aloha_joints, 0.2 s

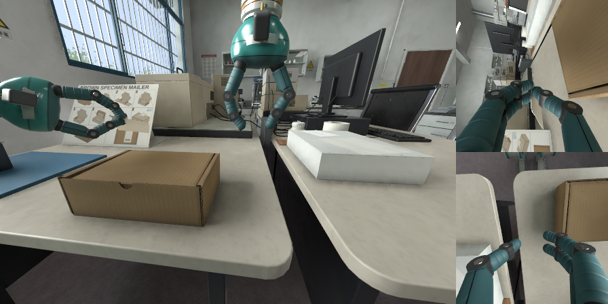R joints 114 40 -64 98 93 -100 -7, 473 -6 156, 1 -1 -100, -1 100 -1, 35, tips 0 -26 146, 12 26 147, -12 25 147. L joints -7 87 17 122 -12 11 93, 499 296 155, 73 -64 -24, -24 10 -97, 0, tips 0 8 145, 12 -5 146, -12 -5 146. Torso joints 372. Base. Head 7 18. Camera 186 11 188, 94 11 -31, 12 -99 0
[-0.129, 1.517, 0.290, 2.136, -0.204, 0.186, 1.619, 0.00, 0.000, 0.008, 0.145, 0.012, -0.005, 0.146, -0.012, -0.005, 0.146, 1.983, 0.702, -1.111, 1.718, 1.615, -1.753, -0.121, 0.28, 0.000, -0.026, 0.146, 0.012, 0.026, 0.147, -0.012, 0.025, 0.147, 0.372, 0.000, 0.000, 0.000, 0.119, 0.320]

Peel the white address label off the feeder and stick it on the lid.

[-0.032, 1.517, 0.208, 2.117, -0.208, 0.415, 1.684, 0.00, 0.000, -0.001, 0.141, 0.012, 0.000, 0.143, -0.012, 0.002, 0.143, 1.988, 0.703, -1.109, 1.718, 1.618, -1.756, -0.120, 0.28, 0.000, -0.027, 0.146, 0.012, 0.025, 0.146, -0.012, 0.025, 0.147, 0.371, 0.000, 0.000, 0.000, 0.118, 0.318]
